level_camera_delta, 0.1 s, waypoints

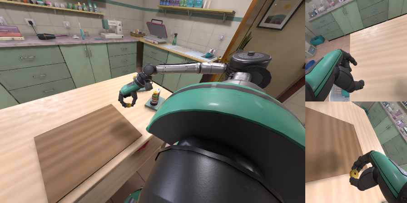R -86 375 412, 0 100 0, -99 0 -13, 19, tips 15 28 124, 23 62 125, 6 62 125, -10 43 56, -22 41 51. L -575 294 -112, 12 97 23, 87 0 -49, 31, tips 15 -15 124, 15 -79 125, 6 -44 74, -10 -40 66, -21 -39 60. Base. Head -61 36. Camera 1294, 8 63 77, 99 -12 0

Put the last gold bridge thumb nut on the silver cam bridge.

R524494525500490500486t501516495i499492497m500492497r500499501l501499501 L500500501500500500501i500500501m500500500r500500500l500500500 B500500500 E501500
